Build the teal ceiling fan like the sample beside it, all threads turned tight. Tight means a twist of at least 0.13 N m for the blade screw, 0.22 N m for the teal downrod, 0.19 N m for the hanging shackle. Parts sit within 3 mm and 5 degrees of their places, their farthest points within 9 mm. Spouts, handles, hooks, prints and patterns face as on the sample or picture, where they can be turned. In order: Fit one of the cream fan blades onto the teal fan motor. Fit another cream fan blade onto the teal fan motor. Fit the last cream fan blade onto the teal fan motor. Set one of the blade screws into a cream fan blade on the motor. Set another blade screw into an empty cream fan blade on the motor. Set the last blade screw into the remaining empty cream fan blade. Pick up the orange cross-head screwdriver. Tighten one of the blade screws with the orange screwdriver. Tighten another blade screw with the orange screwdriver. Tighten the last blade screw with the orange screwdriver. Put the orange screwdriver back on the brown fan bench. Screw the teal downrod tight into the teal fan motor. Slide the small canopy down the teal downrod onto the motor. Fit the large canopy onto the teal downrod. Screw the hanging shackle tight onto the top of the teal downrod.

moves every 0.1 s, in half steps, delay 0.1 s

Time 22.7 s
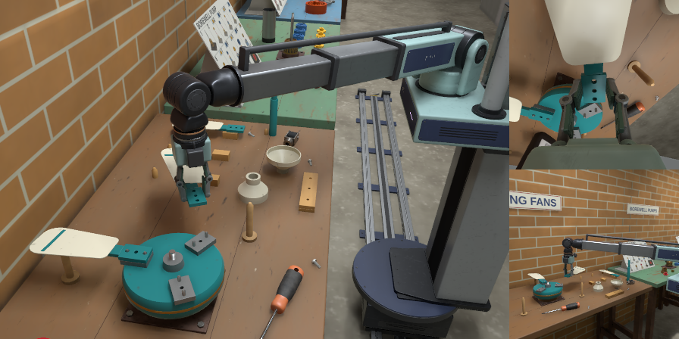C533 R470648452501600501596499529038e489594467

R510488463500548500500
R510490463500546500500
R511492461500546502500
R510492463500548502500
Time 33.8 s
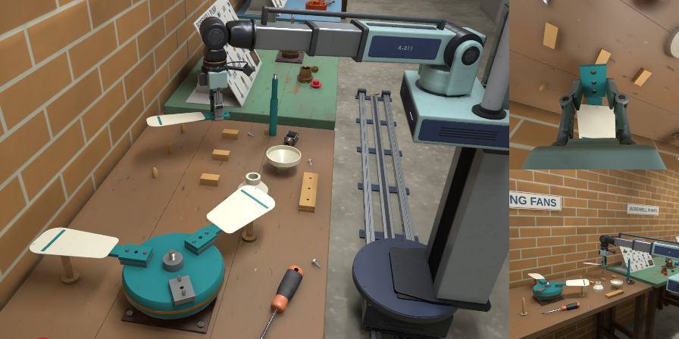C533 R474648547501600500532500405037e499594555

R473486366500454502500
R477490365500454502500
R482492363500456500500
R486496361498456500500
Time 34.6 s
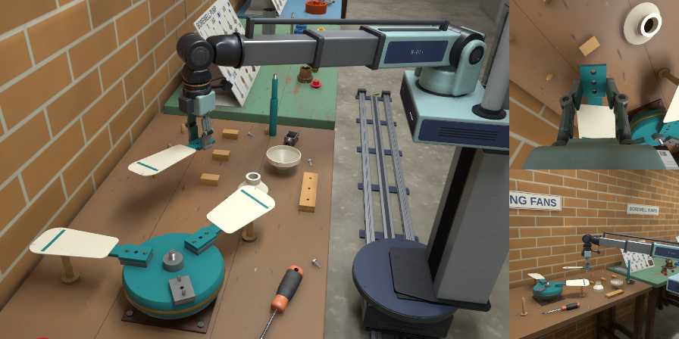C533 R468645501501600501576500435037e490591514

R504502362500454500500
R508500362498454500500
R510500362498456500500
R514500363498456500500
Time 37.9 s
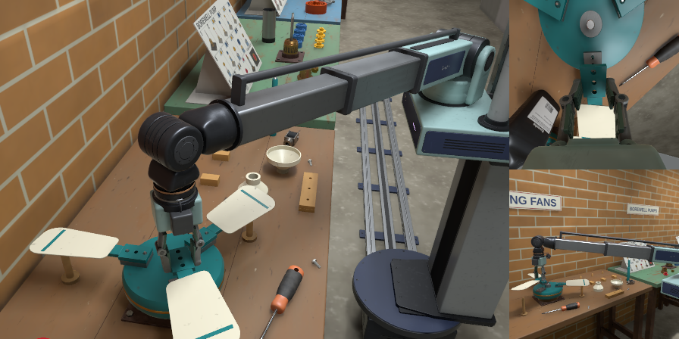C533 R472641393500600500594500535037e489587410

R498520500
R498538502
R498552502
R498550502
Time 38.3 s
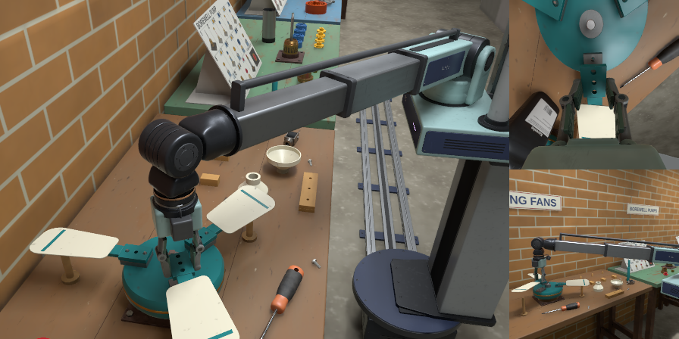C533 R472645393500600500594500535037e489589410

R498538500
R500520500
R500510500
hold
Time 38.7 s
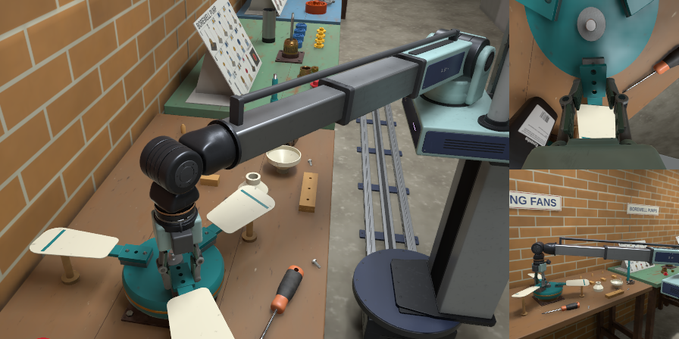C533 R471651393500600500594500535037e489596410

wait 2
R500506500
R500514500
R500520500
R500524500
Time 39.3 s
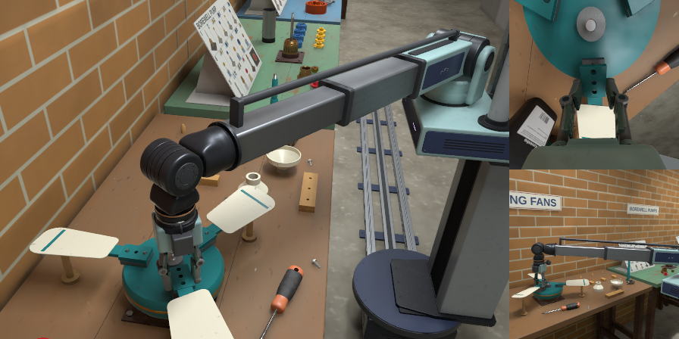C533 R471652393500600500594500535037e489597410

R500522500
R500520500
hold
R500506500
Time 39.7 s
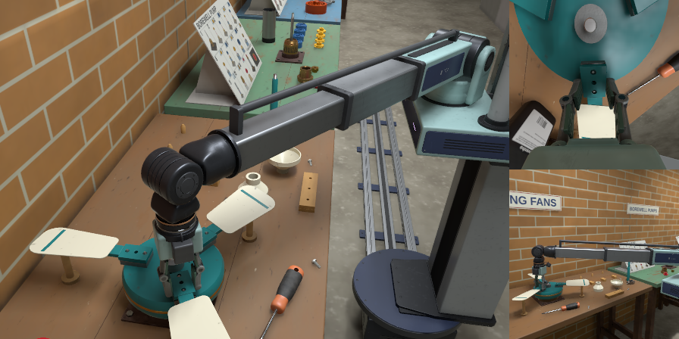C533 R471656393500600500594500535037e489600410

hold
hold
R500500500500500500517
hold
hold
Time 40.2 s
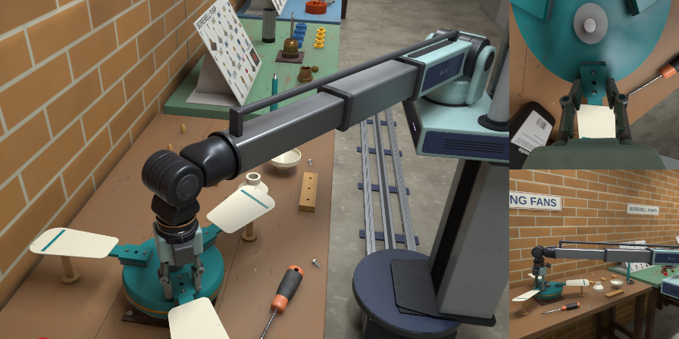C533 R471657393500600500594500535038e489601410

hold
hold
hold
R500490500
R500480500
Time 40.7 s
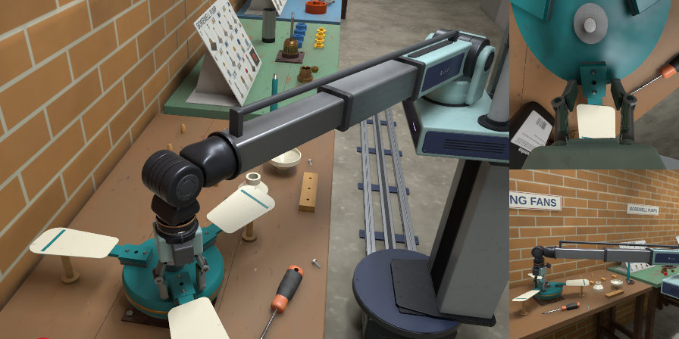C533 R471657393500600500594500535055e489601411

R504464502
R513456510500498500500
R533456524500494500500
R558466541500492500500
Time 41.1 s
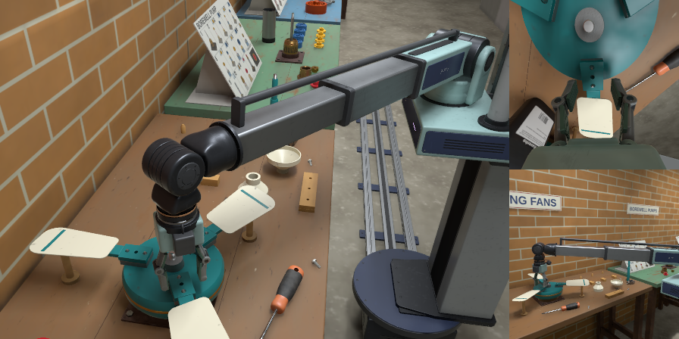C533 R472651394500600500593500536055e489596411

R582478558500488500500
R597486570500486500500
R604494577500484500500
R606500579500484500500
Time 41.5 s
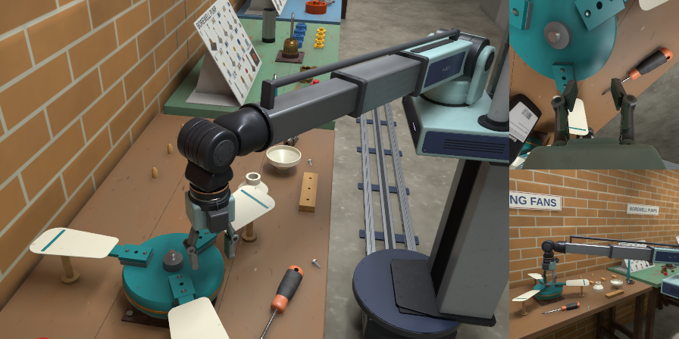C533 R486647403500600500591500542055e501592420

R608508577500484498500
R608512577500484498500
R608516577500484498500
R606522577500484500500
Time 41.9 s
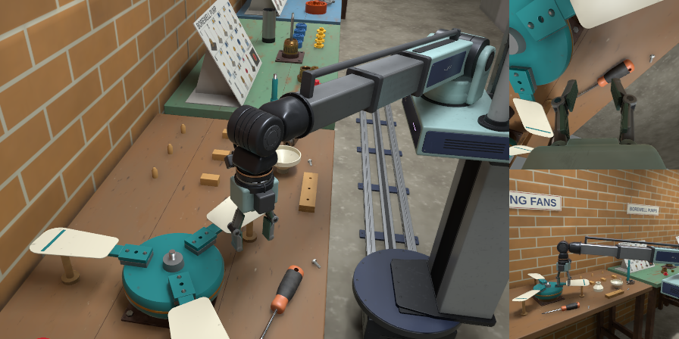C533 R504648417500600500586500551055e519593433

R606530575500484500500
R602538574500484500500
R597550570500482500500
R587564563500484500500
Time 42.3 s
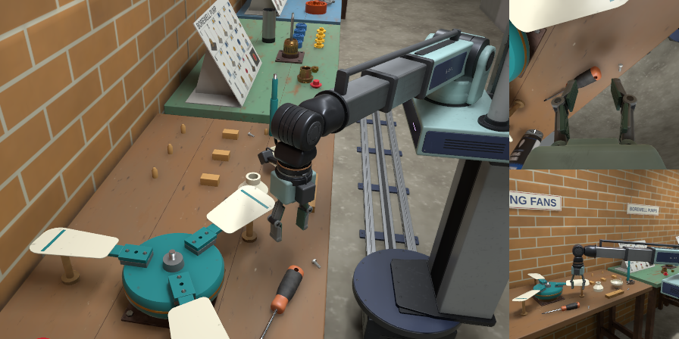C533 R522654430500600500581501559055e537597447

R569574548502486498500
R546576534502490498500
R526564519
R511546509500496500500
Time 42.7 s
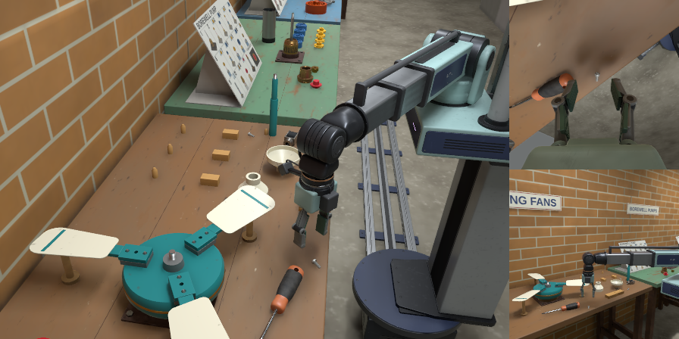C533 R534666438500600500576500565055e549608456

R504526502
hold
hold
hold
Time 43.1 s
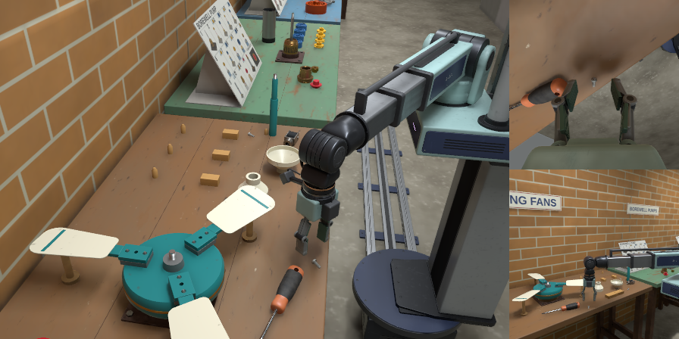C533 R535670438500600500575500566055e551613457

R500510498500500500475
R500520498500498500500
R500538496500496500500
R500548496
R500548498
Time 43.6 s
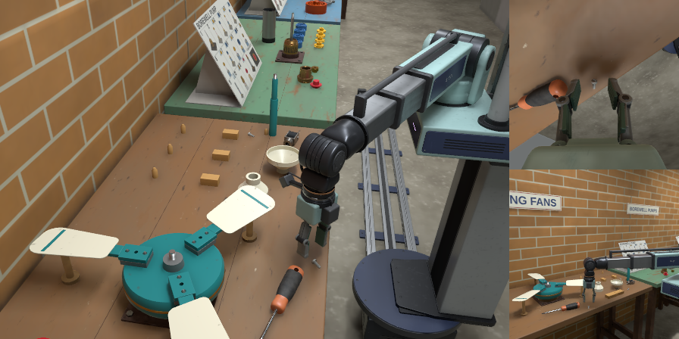C533 R535673438500600500575500567035e551615457

R500536498
R502522500
hold
hold
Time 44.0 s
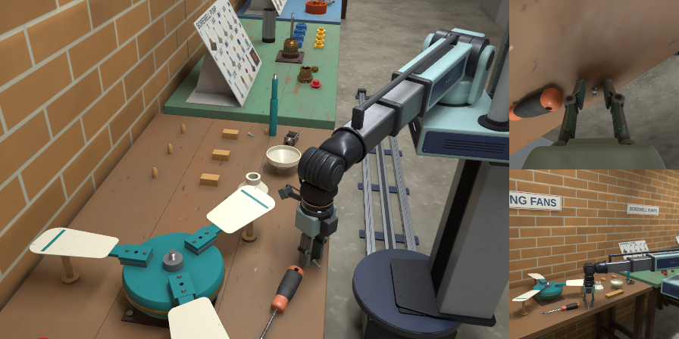C533 R535680438500600500574500567030e551621457

hold
R500500500500500500471
hold
hold
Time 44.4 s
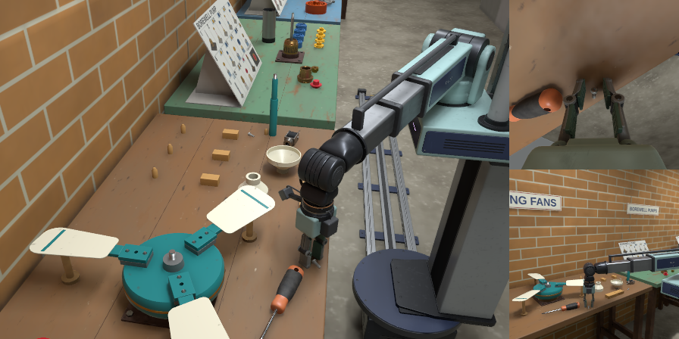C533 R535681438500600500574500567024e551622457

hold
hold
hold
R500488500
R498474500
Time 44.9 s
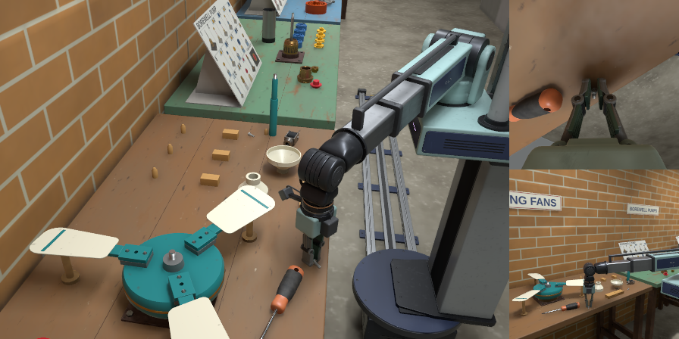C533 R535681438500600500574500567011e551622457

R494448499502498504500
R488428499505496509500
R474414495512490520500
R461410491517488528500
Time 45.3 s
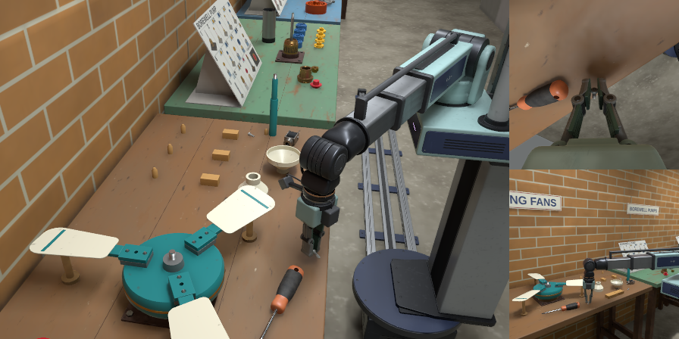C533 R533671437497600502573501568011e551615456

R443414485520484535500
R430422482522484537500
R418432480522484539500
R410442477524484539500
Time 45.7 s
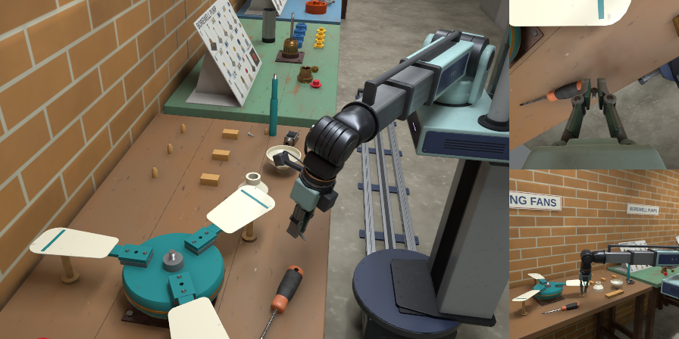C533 R524657435477597512566506575011e552604449

R406452475523484541500
R402458474523482541500
R398464474521482541500
R398470474522482539500
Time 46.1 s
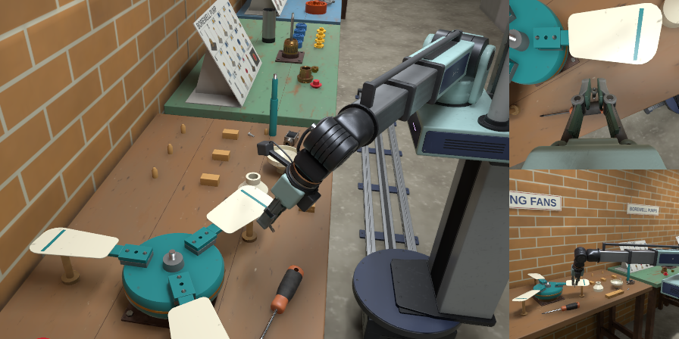C533 R508649431454586521556510582011e549601440

R397474472522484539500
R397478472524484539500
R395482472523484541500
R397486472523482541500
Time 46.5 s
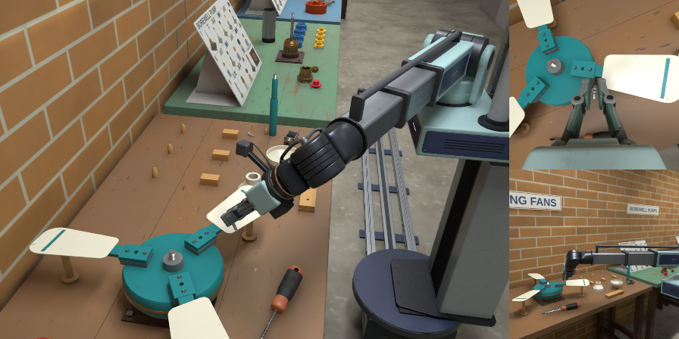C533 R490644426434570526545510589011e543604432

R397488472521482541500
R397490470522482539500
R395494470522482539500
R397498470522482539500
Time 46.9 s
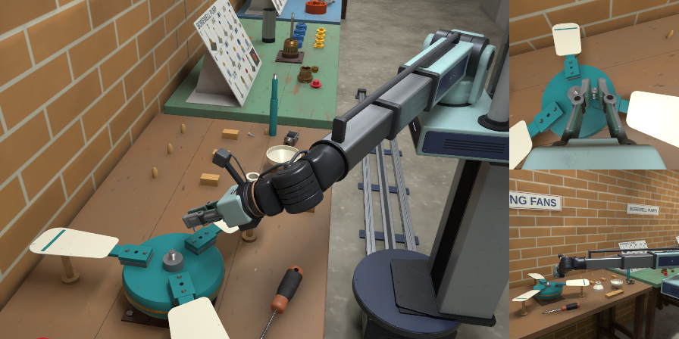C533 R472642421417549526534507594011e535613427

R397504470522484539500
R401510472520484537500
R414524476517488528500
R436534480512492520500
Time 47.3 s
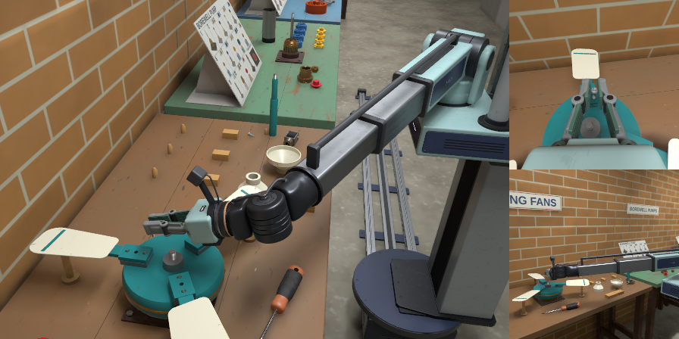C533 R454643416406526523524501597011e525624423

R461538489
R482534496502498504500
R496522500
hold
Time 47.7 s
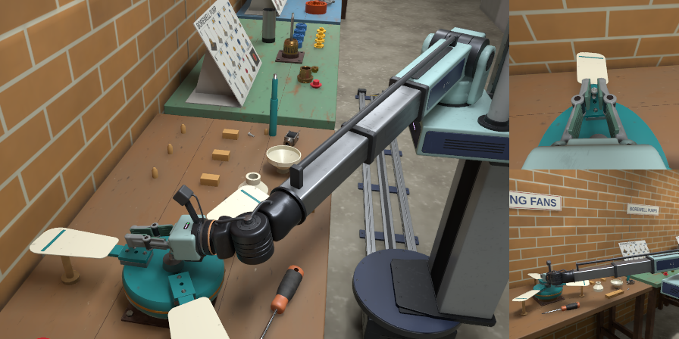C533 R447649414404519521521499598011e518634421

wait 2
R500500500
hold
R500502500502500500500
R500502498506500499500
R500502498510500499500
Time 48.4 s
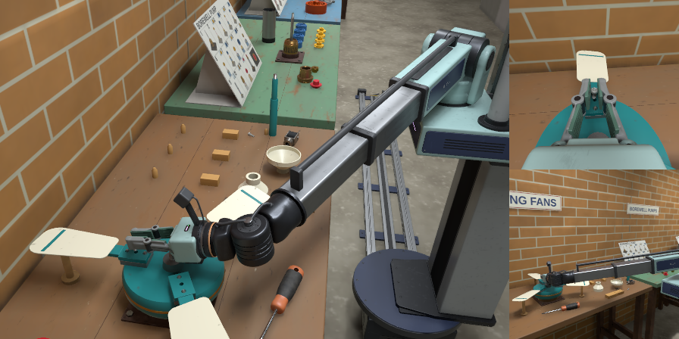C533 R448650414404519521521499598011e518635421

R500502498512500497500
R500502500510500499500
R500500500506500499500
hold
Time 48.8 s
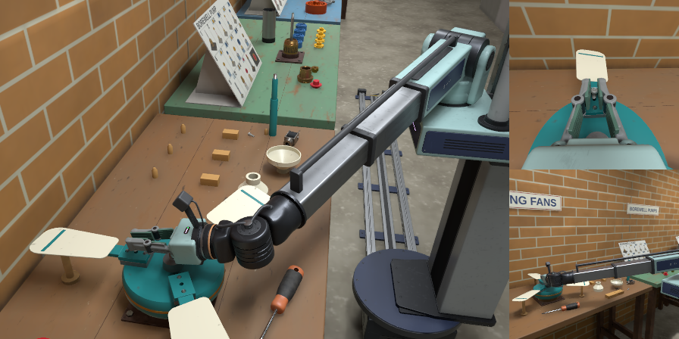C533 R448650414404519522521493597011e518636420

hold
hold
R500506500
R500510500
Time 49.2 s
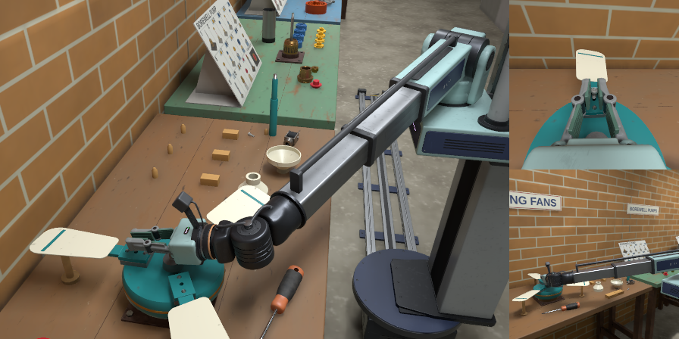C533 R448650414404519522521492597011e518636420

R500514500
R500514500
hold
hold
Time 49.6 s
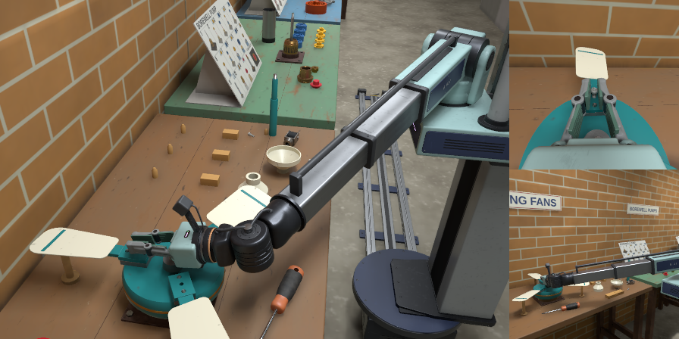C533 R448652414404519522521492597011e518638420

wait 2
R500504500
R500508500
R500512500
R500512500
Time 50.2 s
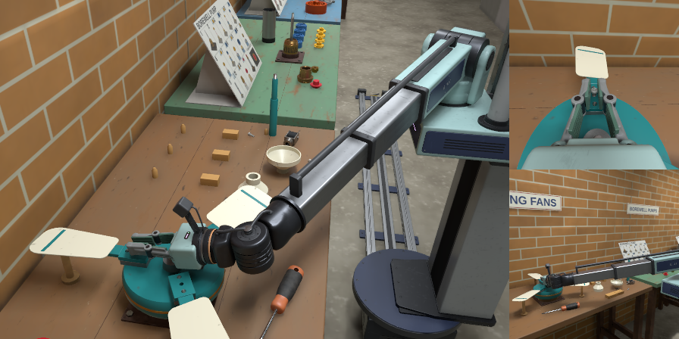C533 R448653414404519522521492597011e518639420

hold
hold
R500504500502500500500
hold
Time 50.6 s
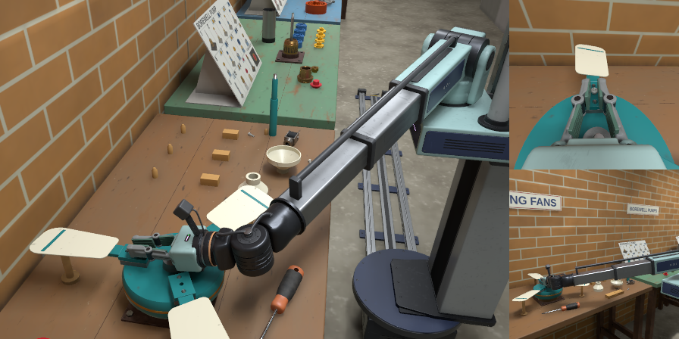C533 R448654414404519522521492597011e518640420

hold
hold
R500504500500500498510
R500504500500500498507
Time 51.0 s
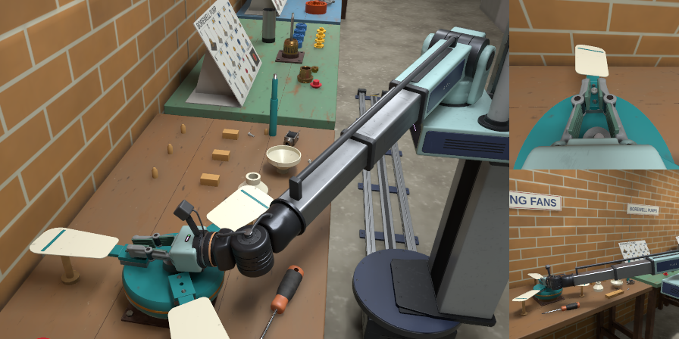C533 R448654414404518522521492597011e518640420

hold
R498502500
R498500500
R498494500
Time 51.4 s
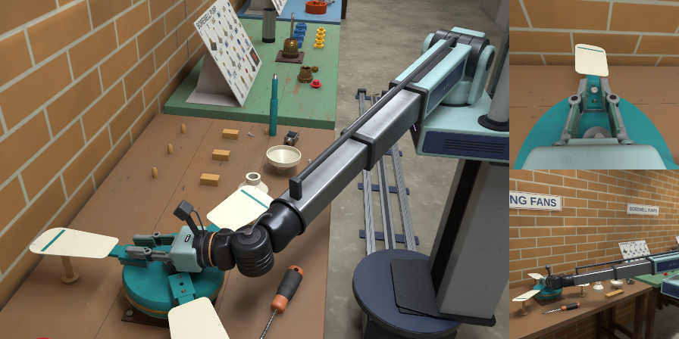C533 R448655414404519522521491597018e518640420

R498492500
hold
hold
hold
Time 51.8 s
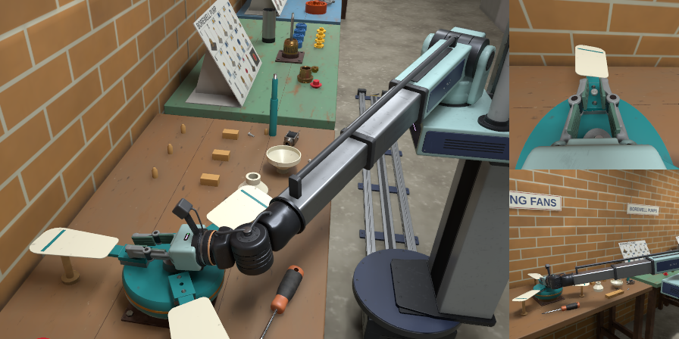C533 R447654414404519522521491597018e518639420

hold
R502488500
R502476500
R505458505498500500500
R513448514496504498500
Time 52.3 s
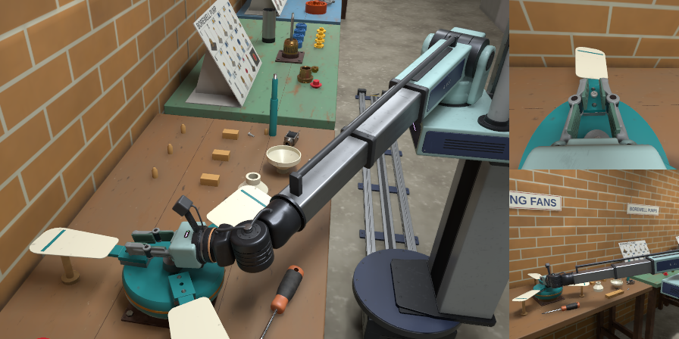C533 R448651414404519522521491597018e518638420

R530448534491510493500
R550456554486516486500
R566470570478520481500
R576482577474524479500
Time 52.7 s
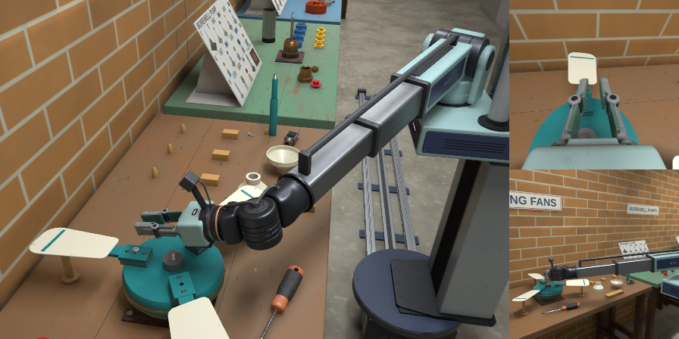C533 R453643420407525527527496596018e521628423

R579494582473526477500
R579498582471528476500
R579504582471528474500
R579506582471528474500
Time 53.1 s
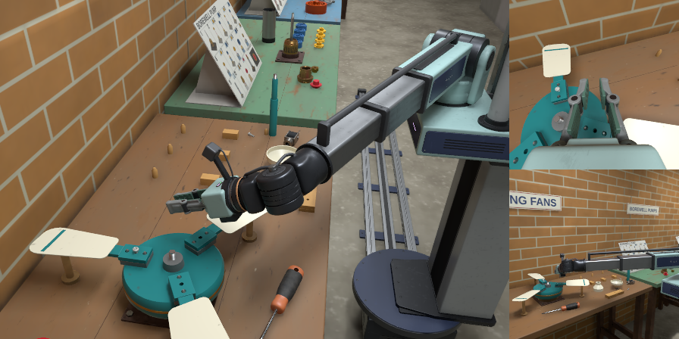C533 R467642434416542534541507591018e530618432

R579508582471528474500
R579510582473528477500
R579510580473528477500
R581512580473528475500
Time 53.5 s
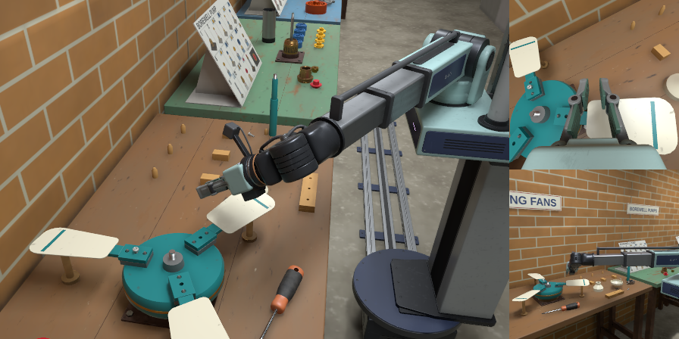C533 R480643448430560538557515581018e536610444

R581514580471528474500
R579514580471528474500
R579516580471528474500
R579518580471528474500
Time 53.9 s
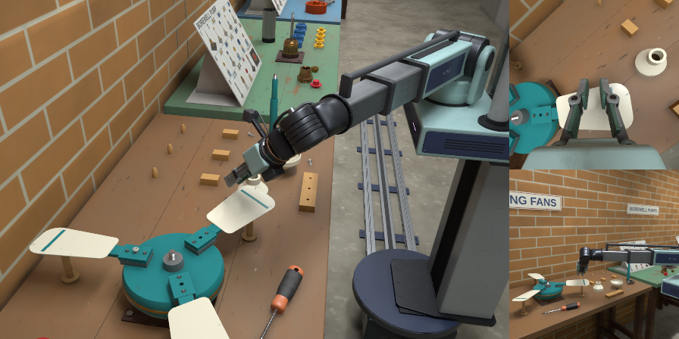C533 R494645462446576537571519568018e541604458

R579518580471528474500
R579518580473528475500
R579518578473528475500
R579520578473528475500
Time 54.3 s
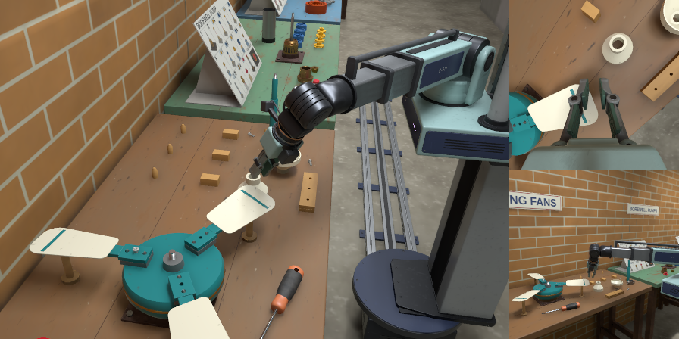C533 R508648476463588530584517552018e546600474

R579520578471528476500
R579522578471528476500
R579522578471528476500
R578524576473528475500
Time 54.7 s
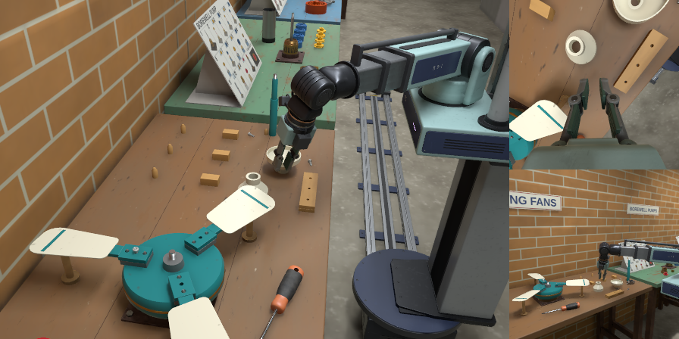C533 R521652489480596518593512534018e551599492

R572522571473526475500
R565522564475524477500
R551516548480518484500
R536512534485514488500
